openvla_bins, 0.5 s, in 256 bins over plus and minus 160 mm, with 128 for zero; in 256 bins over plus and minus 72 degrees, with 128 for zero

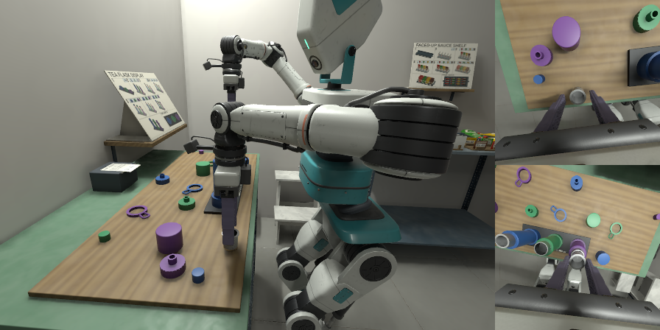R -58 -158 899, -2 94 34, 0 -34 94, 39. L -41 151 562, -2 94 33, 4 -33 94, 61. Base. Camera 394, 2 -94 -33

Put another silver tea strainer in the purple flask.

128 154 138 128 128 128 61 128 128 128 128 128 128 121 128 128 128
